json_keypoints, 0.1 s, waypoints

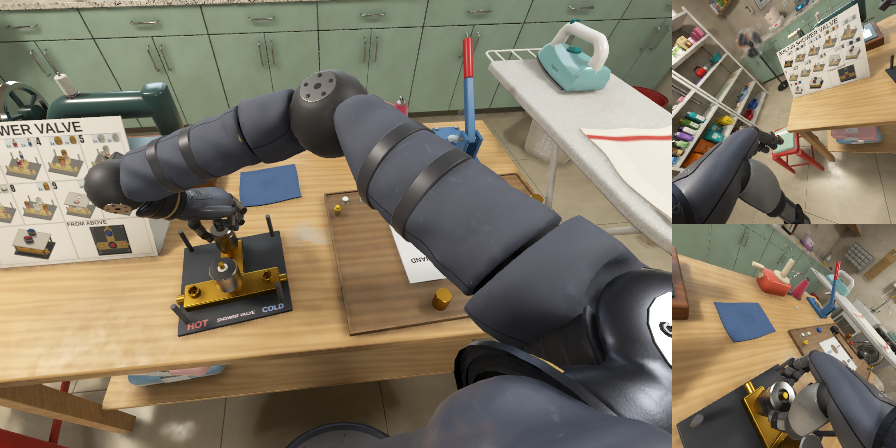R 574 -36 105, 0 0 -100, 21 -98 0, 36, tips 15 21 124, 24 71 126, 6 72 126, -10 42 56, -22 41 51. L 291 466 314, 0 0 -100, -98 -18 0, 96, tips 15 12 123, 21 -106 124, 4 -106 125, -13 -107 122, -28 -104 102. Base. Head -30 50. Camera 117 -38 593, 56 -32 -77, -50 -87 0
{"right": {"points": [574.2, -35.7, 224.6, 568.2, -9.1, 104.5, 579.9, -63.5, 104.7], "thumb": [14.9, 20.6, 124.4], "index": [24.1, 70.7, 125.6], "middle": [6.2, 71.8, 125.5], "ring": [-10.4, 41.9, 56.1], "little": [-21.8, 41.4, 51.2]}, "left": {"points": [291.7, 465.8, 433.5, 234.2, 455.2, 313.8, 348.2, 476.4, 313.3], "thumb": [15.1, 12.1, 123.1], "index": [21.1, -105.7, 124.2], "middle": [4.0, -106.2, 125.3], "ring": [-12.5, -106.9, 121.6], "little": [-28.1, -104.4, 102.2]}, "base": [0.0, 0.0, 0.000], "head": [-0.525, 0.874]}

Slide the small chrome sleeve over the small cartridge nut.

{"right": {"points": [573.3, -35.8, 218.0, 569.2, -15.8, 98.0, 578.1, -56.2, 98.0], "thumb": [15.9, 38.1, 120.6], "index": [22.8, 61.1, 123.5], "middle": [6.1, 62.6, 122.4], "ring": [-10.2, 41.8, 56.1], "little": [-21.3, 41.0, 51.6]}, "left": {"points": [290.2, 466.2, 433.7, 233.4, 456.0, 313.6, 347.6, 476.3, 313.9], "thumb": [15.0, 12.0, 123.1]}, "base": [0.1, 0.0, 0.000], "head": [-0.518, 0.874]}
